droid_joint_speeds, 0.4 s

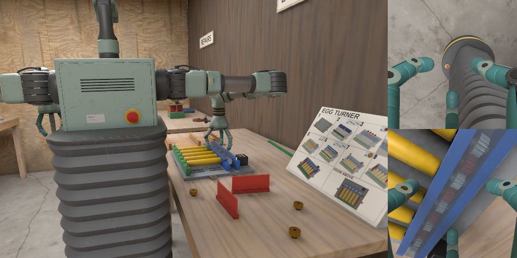R joints 96 96 -110 132 -129 96 -84, 264 -444 64, -1 0 -100, 3 -100 0, 95, tips 0 -55 147, 48 28 146, -48 28 147. L joints 88 68 -80 135 -125 119 -12, 340 301 164, 0 0 -100, 78 -63 0, 54, tips 0 35 147, 31 -18 147, -31 -18 147. Torso joints 409. Base. Camera -808 -94 387, 96 -20 -21, -21 -98 -2

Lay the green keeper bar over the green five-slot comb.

[0.02, 0.02, 0.12, 0.02, 0.03, 0.15, -0.07, 0.34, 0.000, 0.000, 0.000, 0.000, 0.000, 0.000, 0.000, 0.000, 0.000, 0.00, 0.00, 0.00, 0.00, 0.00, 0.00, 0.00, 0.62, 0.000, 0.000, 0.000, 0.000, 0.000, 0.000, 0.000, 0.000, 0.000, 0.000, 0.000, 0.000, 0.000]
